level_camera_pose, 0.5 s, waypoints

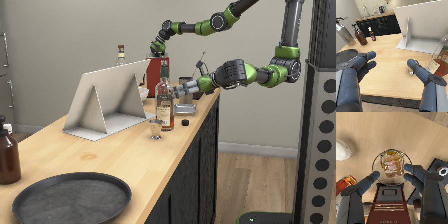R -61 444 2404, 0 100 -1, 99 0 14, 52, tips 0 -35 146, 12 34 147, -12 34 146. L 28 364 1430, -94 33 9, 18 26 95, 68, tips 0 43 145, 12 -42 147, -12 -42 146. Base. Camera 1491, 0 29 96, 100 1 0
R485611851500600499599500514052t500500500i500500500m500500500 L507591608406533509518526595068t500500500i500500500m500500500 B500500500

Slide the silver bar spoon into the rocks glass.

R502577830482598491588520542052 Li500499500
